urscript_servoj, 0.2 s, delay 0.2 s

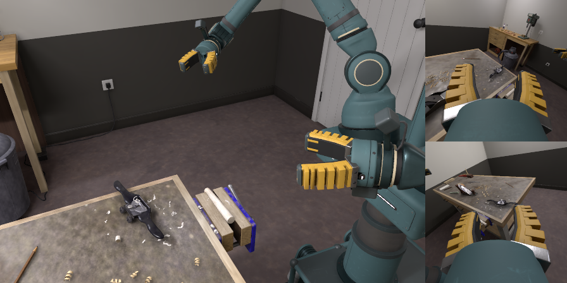R joints 37 18 -12 109 72 75 44, 491 -406 269, 69 69 -22, 69 -72 -8, 55. L joints 9 7 -9 139 109 56 21, 493 169 315, 75 -66 -11, -66 -75 4, 65. Torso joints 177. Camera 794 542 634, -30 -79 -53, -93 36 -1
servoj([0.6542, 0.3228, -0.2103, 1.9026, 1.2649, 1.3143, 0.7739]) # right
rq_move(94) # right
servoj([0.1499, 0.1248, -0.1577, 2.4233, 1.9011, 0.9797, 0.3659]) # left
rq_move(65) # left
set_torso([0.177])

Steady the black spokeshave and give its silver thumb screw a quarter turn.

servoj([0.4424, 0.3564, -0.1764, 1.9143, 1.2109, 0.9018, 0.8944]) # right
rq_move(207) # right
servoj([0.0867, 0.3588, -0.1189, 2.2724, 1.9274, 0.8771, 0.2795]) # left
rq_move(147) # left
